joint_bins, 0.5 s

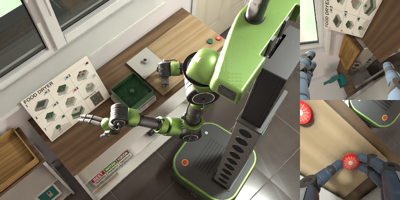R joints -34 2 83 -40 -86 -87, 444 -56 38, 0 0 -100, -58 82 0, 27, tips 0 -22 145, 12 21 147, -12 22 147. L joints 39 -2 129 0 -109 -21, 467 488 320, 77 32 -54, -54 -9 -83, 126, tips 0 75 145, 12 -74 147, -12 -74 147. Torso joints 701. Camera -195 824 1763, 32 -37 -87, -80 -59 -5

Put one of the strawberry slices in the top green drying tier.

125 126 170 146 134 62 23 128 128 128 128 128 128 128 128 128 128 128 128 128 128 128 255 128 128 128 128 128 128 128 128 128 128
